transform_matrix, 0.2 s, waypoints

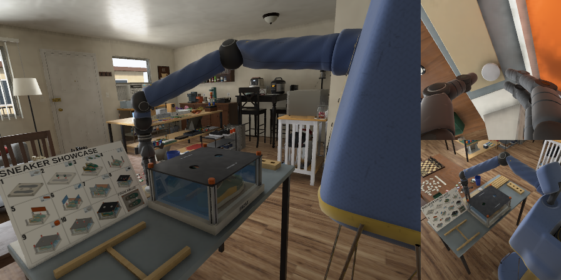R 923 52 77, -2 1 -100, -93 37 2, 57, tips 0 -40 177, 15 39 178, -15 39 178. Base. Camera 54 610 476, 64 -74 -23, -76 -65 -4
matrix: -0.369 -0.929 -0.016 0.923 -0.930 0.368 0.009 0.052 -0.003 0.018 -1.000 0.077; gripper: 0.057; thumb: 0.000 -0.040 0.177; index: 0.015 0.039 0.178; middle: -0.015 0.039 0.178
base: 0.000 0.000 0.000

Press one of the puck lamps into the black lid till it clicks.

matrix: -0.369 -0.930 -0.011 0.923 -0.930 0.368 0.010 0.051 -0.006 0.014 -1.000 0.068; index: 0.015 0.040 0.178; middle: -0.015 0.040 0.178
